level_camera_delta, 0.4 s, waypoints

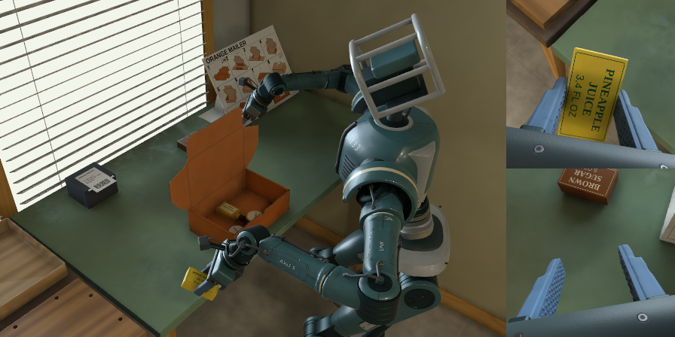R -55 1042 1675, -61 79 11, 17 0 98, 57. L -125 1040 934, -61 79 11, 18 0 98, 47. Base. Camera 1165, 0 60 80, 100 0 0

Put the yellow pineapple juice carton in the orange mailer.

R500500500500500500500 L500500500500500500485 B490456586
